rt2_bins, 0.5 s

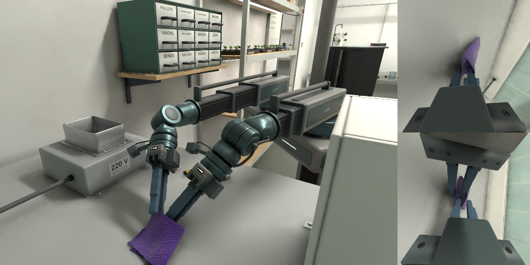R 642 442 47, 18 80 -58, 42 47 77, 14. L 620 459 25, 71 19 -67, 49 54 68, 14. Camera 637 864 378, -19 -92 -35, -98 21 0

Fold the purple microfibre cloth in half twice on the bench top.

0 108 106 142 144 114 127 141 110 108 143 145 113 127 139
